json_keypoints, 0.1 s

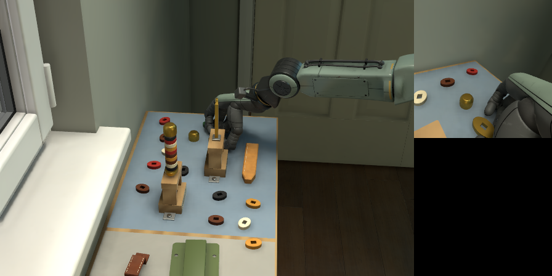R 557 20 -2, 23 31 -92, 80 -60 0, 22, tips 22 27 128, 23 85 130, 8 52 89, -13 48 80. Camera 33 1152 813, 37 -76 -54, -90 -43 0
{"arm": {"points": [529.2, -18.0, 108.5, 540.3, 32.4, -1.9, 574.3, 7.2, -1.8], "thumb": [22.1, 27.3, 128.5], "index": [22.5, 85.2, 130.2], "middle": [7.7, 52.1, 89.5], "ring": [-13.1, 48.5, 79.6]}}

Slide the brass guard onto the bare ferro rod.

{"arm": {"points": [529.1, -18.0, 109.3, 540.3, 32.4, -1.1, 574.3, 7.2, -1.0], "thumb": [22.0, 28.2, 128.5], "index": [22.5, 85.3, 130.3], "middle": [7.8, 52.1, 89.4], "ring": [-13.1, 48.5, 79.5]}}
